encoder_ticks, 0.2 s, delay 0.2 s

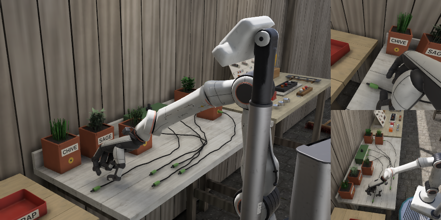R joints -20 1 122 45 29 -38, 533 313 884, -13 44 -89, 96 30 1, 22, tips 23 36 155, 24 97 156, 8 62 106, -14 57 93, -30 56 84. Torso joints 350. Base. Camera -609 769 1573, 80 -51 -33, -54 -84 0
1818,2055,3437,2566,2375,1619,22,23,36,155,24,97,156,8,62,106,-14,57,93,-30,56,84,350,0,0,2048

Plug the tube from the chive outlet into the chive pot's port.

1770,2085,3473,2743,2282,1510,14,25,41,155,24,91,156,8,62,106,-14,58,94,-30,56,85,350,0,0,2048
